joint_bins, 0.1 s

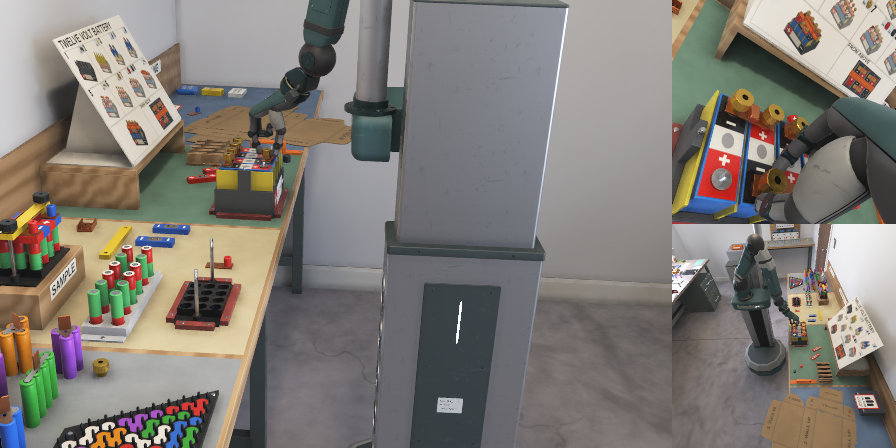R joints -62 31 137 -25 -1, 248 384 953, 1 -1 -100, 46 89 0, 13, tips 15 27 124, 17 65 126, 6 45 69. Torso joints 746. Base. Camera -1355 208 1431, 93 1 -37, 3 -100 4

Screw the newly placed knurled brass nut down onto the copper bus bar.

128 128 128 128 128 20 125 131 128 132 125 128 128 128 128 128 128 128 128
